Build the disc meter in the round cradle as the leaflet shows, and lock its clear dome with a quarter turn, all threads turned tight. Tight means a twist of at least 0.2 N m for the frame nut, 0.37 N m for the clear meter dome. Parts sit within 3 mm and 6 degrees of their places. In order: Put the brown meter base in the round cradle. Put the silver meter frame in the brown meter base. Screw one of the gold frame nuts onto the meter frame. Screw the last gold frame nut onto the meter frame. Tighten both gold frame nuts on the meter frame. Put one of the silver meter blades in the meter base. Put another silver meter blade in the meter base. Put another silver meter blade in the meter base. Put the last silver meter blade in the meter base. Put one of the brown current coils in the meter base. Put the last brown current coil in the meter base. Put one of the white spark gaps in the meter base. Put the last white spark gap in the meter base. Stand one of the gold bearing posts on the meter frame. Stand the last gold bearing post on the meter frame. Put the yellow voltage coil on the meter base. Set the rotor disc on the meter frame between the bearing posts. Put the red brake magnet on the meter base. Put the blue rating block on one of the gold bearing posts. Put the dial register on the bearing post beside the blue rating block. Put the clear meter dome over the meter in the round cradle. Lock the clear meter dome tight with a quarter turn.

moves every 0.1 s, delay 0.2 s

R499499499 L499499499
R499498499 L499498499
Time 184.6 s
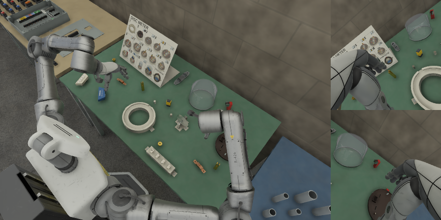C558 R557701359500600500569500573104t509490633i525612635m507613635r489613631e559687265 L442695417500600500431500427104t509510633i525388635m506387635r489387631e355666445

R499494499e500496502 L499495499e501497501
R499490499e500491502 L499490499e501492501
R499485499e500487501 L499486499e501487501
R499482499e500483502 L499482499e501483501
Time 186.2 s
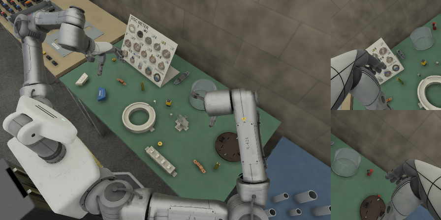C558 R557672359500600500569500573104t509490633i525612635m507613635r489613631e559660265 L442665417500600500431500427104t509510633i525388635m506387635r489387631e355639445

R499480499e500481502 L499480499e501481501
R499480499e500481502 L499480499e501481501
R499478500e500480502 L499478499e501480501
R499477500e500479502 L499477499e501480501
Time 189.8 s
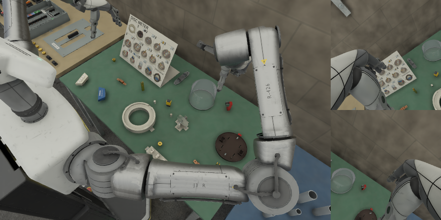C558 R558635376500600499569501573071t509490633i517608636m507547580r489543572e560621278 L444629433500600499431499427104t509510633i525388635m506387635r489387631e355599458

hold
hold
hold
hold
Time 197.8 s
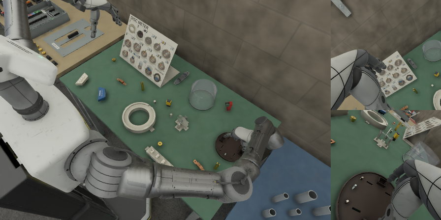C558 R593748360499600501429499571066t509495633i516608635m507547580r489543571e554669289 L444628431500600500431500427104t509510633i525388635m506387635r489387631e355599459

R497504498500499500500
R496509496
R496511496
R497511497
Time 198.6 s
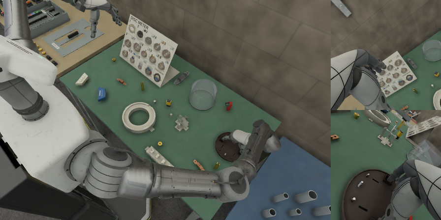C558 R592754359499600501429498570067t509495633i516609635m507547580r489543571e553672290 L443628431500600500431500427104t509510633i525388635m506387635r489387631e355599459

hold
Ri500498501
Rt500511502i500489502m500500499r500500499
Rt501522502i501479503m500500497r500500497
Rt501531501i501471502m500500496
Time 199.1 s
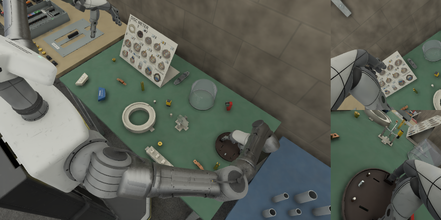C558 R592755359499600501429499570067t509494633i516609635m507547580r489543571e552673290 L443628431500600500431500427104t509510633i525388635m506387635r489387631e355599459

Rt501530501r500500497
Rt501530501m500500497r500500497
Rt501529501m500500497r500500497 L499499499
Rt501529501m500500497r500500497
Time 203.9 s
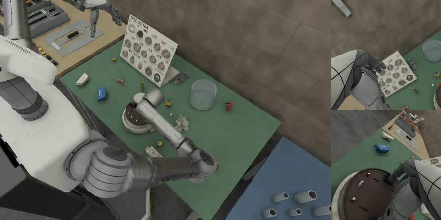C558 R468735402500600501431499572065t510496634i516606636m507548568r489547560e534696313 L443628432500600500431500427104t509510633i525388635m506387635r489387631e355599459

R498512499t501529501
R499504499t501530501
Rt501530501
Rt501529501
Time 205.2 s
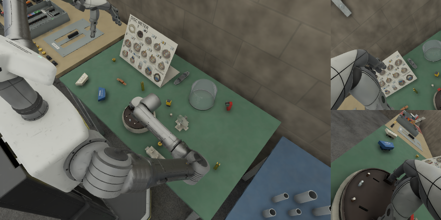C558 R465744403500600501431499572065t510496634i516606636m507548568r489547560e530700312 L443628432500600500431500427104t509510633i525388635m506387635r489387631e355599459

R500501499t502529501
R500503499500501500500t502529501
R500504498t502530501
R500503498500500500500t502529501
R500502498t502529501
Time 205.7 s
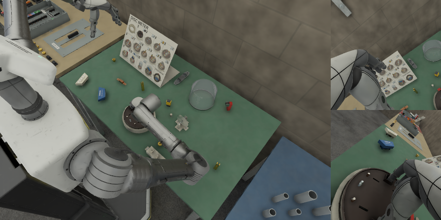C558 R465745403500600501431499573065t510496634i516606636m507548568r489547560e530701312 L443628432500600500431500427104t509510633i525388635m506387635r489387631e355599459

R500502499t502529501
R500502499t502529501
R500503498t502530501
Rt502530501
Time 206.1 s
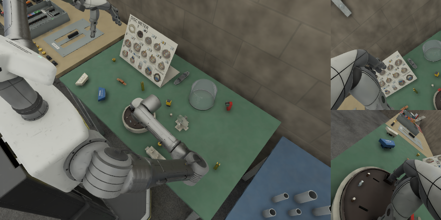C558 R465747403500600501431499573065t510496634i517606636m507548568r489547560e529701311 L443628432500600500431500427104t509510633i525388635m506387635r489387631e355599459

Rt502529501
R500498499t502529501
Rt502529501
Rt502530501
Rt502530501
Rt502529501
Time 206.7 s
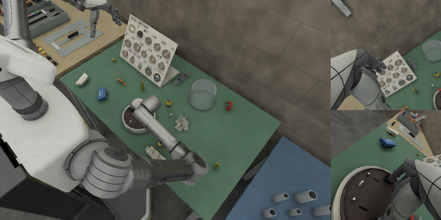C558 R465748403500600501431499573065t510496634i517606636m507548568r489547560e529702311 L443628432500600500431500427104t509510633i525388635m506387635r489387631e355599459

Rt502529501
R500500499t501516502i500485502
Rt500502500i500499500
R500499499t500499500i500501500
hold
Ri500500501
Rt500500501i500500501
R500496498
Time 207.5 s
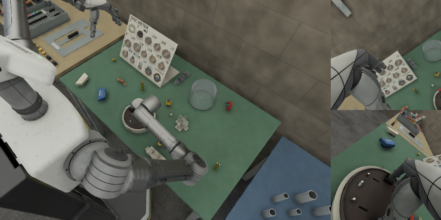C558 R465748403500600501431499573068t509494633i517608635m507548568r489547560e529702311 L443628432500600500431500427104t509510633i525388635m506387635r489387631e355599459

R500489498
R500486499
Rm500500502r500499502
Ri500501500m500499506r500498505
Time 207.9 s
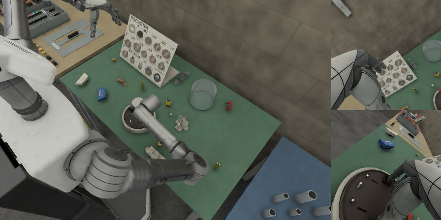C558 R465745403500600501431499573068t509494634i517607635m507548568r489547560e529701312 L443628432500600500431500427104t509510633i525388635m506387635r489387631e355599459

Rm500500506r500497507
Rt500499500m500500507r500498507
R500495498t500501499i499496500m500500507r500499506
R500488498t501505500i500495500r500500504
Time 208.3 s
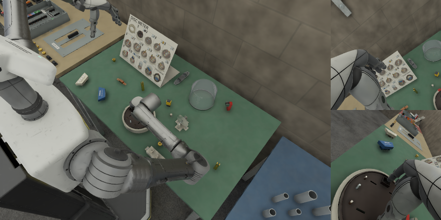C558 R465744403500600501431499573068t509494634i517609635m507548574r489544566e530700312 L443628432500600500431500427104t509510633i525388635m506387635r489387631e355599459

R500484499t502508500i500495500
R500484499t501504500i500496500
R500488498t501503500i500497500
Rt500504501i500494501
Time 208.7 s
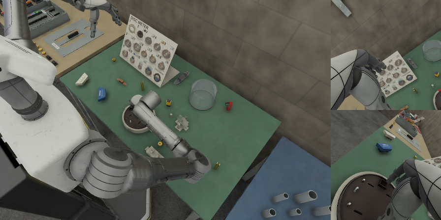C558 R465739403500600501431499573059t510500634i516603636m507547580r489543571e531699313 L443628431500600500431500427104t509510633i525388635m506387635r489387631e355599459

Rt500499500i500499500
R500499499t500502500i500498500
Rt500511500i500490500m500500498r500500498
Rt501522500i501479500m500500496r500500497 B501503500
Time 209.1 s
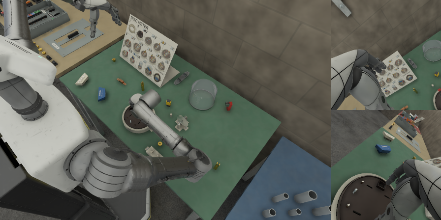C558 R465737403500600501431499573055t511502635i516599636m507547580r489543571e532698314 L443628432500600500431500427104t509510633i525388635m506387635r489387631e355599459

Rt500497499i500504499m500500501r500500501 B504513500
Rr500500502 B509526500
Ri499515499 B513539501
Rm500500501 B516549501
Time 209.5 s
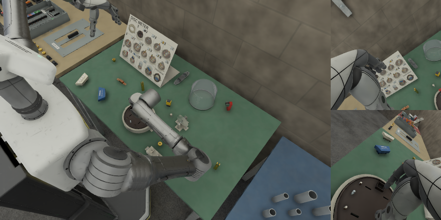C558 R464737405499600502431498573042t512511635i517591636m507547579r489543570e531698316 L442627433499600500431500427104t509510633i525388635m506387635r489387631e354599461

B517554501
B517553501
B515547501
B512536501
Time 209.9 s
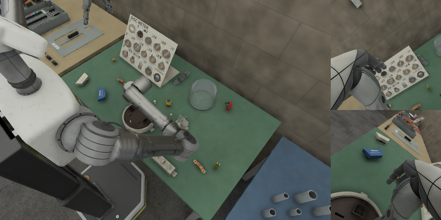C558 R452737427500600501431499572056t511502634i516600635m507547580r489544571e521698334 L430628455500600500431499427104t509510633i525388635m506387635r489387631e344599479

B508523500
hold
hold
hold
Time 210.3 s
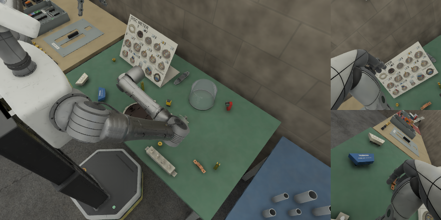C558 R445737440500600501431499572056t511502633i516600635m507547580r489544571e513698349 L423628468500600499431500427104t509510633i525388635m506387635r489387631e337598494

hold
hold
hold
hold
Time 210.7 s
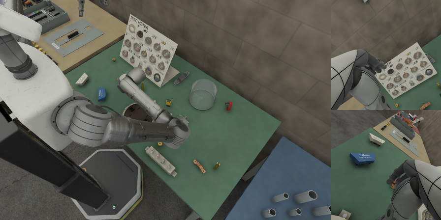C558 R446737438499600501431499572056t511502633i516600635m507547580r489544571e513698349 L424627466500600500431500427104t509510633i525388635m506387635r489387631e336599494

hold
hold
R511499495500501500500
R522499494500503500500
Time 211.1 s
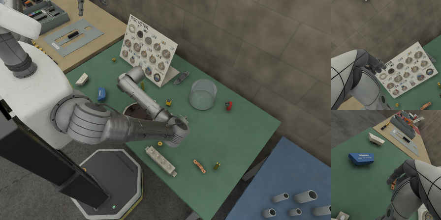C558 R445737439500600501431499572056t511502633i516600635m507547580r489544571e513698350 L423628467500600500431500427104t509510633i525388635m506387635r489387631e336599494

R532499492500507500500
R538500490500512500500
R542500490500516500500 L500499498
R542500490501517500500
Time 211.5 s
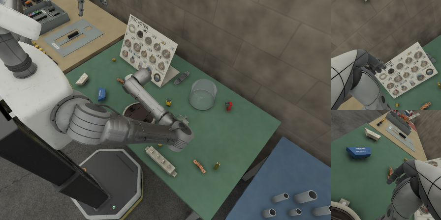C558 R456737437500600501437499577056t511502633i516600635m507547580r489544571e516696344 L423628467500600500431500427104t509510633i525388635m506387635r489387631e336599494

R542499490501518500500
R541499491500518500500
R541500494500518499500
R540500498500517499500
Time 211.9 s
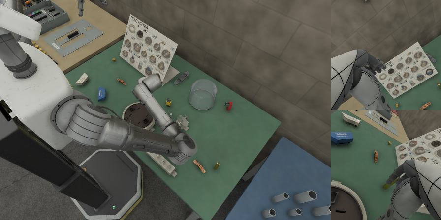C558 R474737433499600502459498591056t511502633i516600635m507547580r489544571e519696330 L423628467500600500431500427104t509510633i525388635m506387635r489387631e335599494

R538500501500516499500
R536500503500516500500
R535500506500516500500
R533499510500515499500
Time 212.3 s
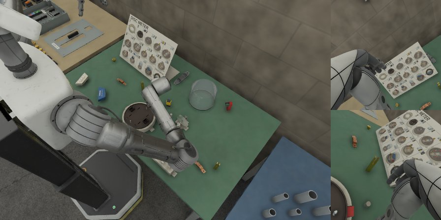C558 R491737433500600502483498599056t511502633i516600635m507547580r489544571e519696323 L424628467500600500431500427104t509510633i525388635m506387635r489387631e335599494

R531499514500515499500
R529499518501515499500
R527499522501515499500
R524499525500515499500
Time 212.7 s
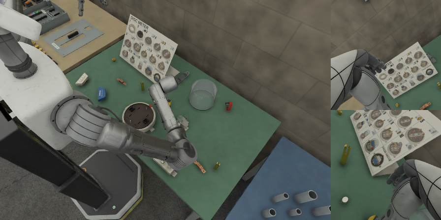C558 R506737438499600501506499600056t511502633i516600635m507547580r489544571e518697324 L424628467500600500431500427104t509510633i525388635m506387635r489387631e336599494

R523499529500516499500
R521499533501517499500
R519500536501518499500
R518500538500518499500
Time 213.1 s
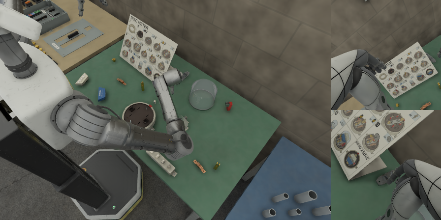C558 R517737449500600501529499596056t511502633i516600635m507547580r489544571e515699335 L424628467500600500431500427104t509510633i525388635m506387635r489387631e336599494

R517501539500518499500
R517503538501518498500
R516506535501517498500
R514509532501515499500
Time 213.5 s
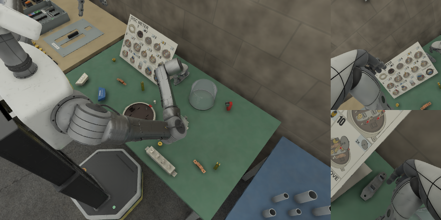C558 R525738466500600501554499584056t511502633i516600635m507547580r489544571e509700353 L423628467500600500431500427104t509510633i525388635m506387635r489387631e336599494

R511513526501512499500
R508515519501508499500e488492527
R505515511501504499500
R502514505
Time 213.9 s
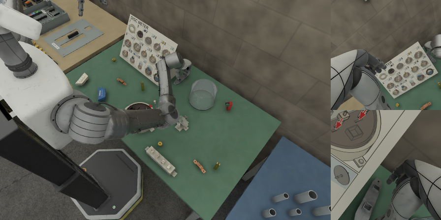C558 R531744479501600501570499572056t511502633i516600635m507547580r489544571e502697370 L423628467500600500431500427104t509510633i525388635m506387635r489387631e336599494

R500508501
hold
R499499499
hold
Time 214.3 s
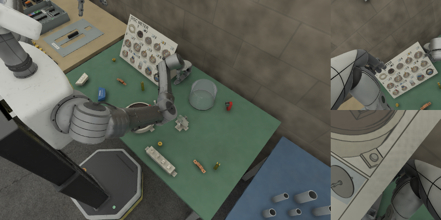C558 R532749481501600502571498570056t511502633i516600635m507547580r489544571e500696374 L423628467500600500431500427104t509510633i525388635m506387635r489387631e336599494

hold
hold
R498502501
R496506503500501499500
R496509503
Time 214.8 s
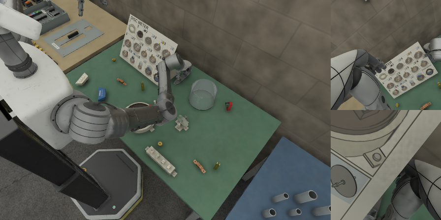C558 R532749481501600502571498570056t511502633i516600635m507547580r489544571e499696374 L423628467500600500431500427104t509510633i525388635m506387635r489387631e335599494

R498511501
R499510499
R499507498
R500503498
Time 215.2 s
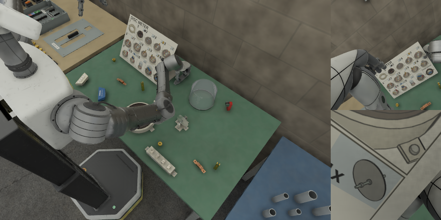C558 R531753483502600501572497570056t511502633i516600635m507547580r489544571e497697376 L423628467500600500431500427104t509510633i525388635m506387635r489387631e336599494

hold
hold
Rt500503500i500497500
Rt501506500i500494500
